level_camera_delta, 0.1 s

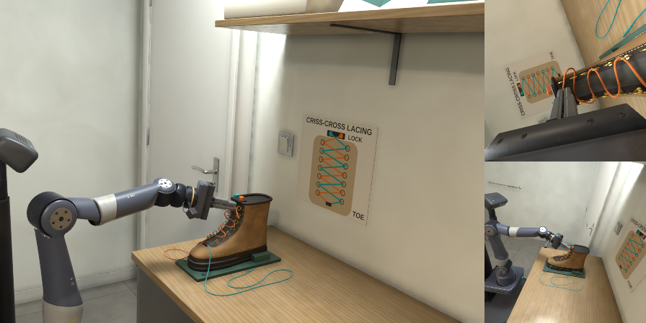R -6 446 1396, 95 21 24, -20 98 -4, 2. Base. Camera 642, 1 21 98, 100 -6 0

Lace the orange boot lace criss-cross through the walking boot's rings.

R498502510499487499498 B500500500
